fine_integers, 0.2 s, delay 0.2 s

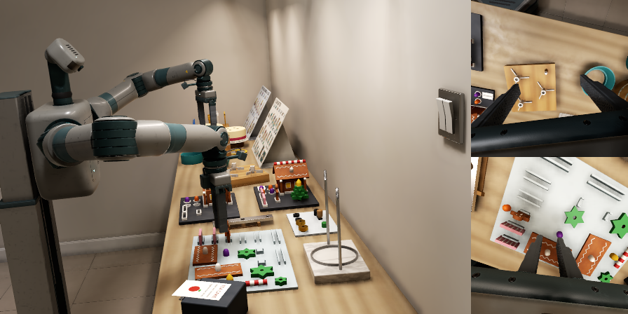R 512 -382 89, 0 0 -100, 19 -98 0, 30. L 553 450 226, 0 0 -100, -28 96 0, 128. Base. Camera 411 -1873 643, 10 97 -23, 99 -13 -8
51190,-38165,8886,-31219,-3052,-27,3015,55279,44970,22620,4405,-31081,42,12800,0,0,0

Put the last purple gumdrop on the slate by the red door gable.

51618,-41070,6918,-31288,-3046,-68,3015,55288,44984,22608,4405,-31078,37,12800,-2,8,6
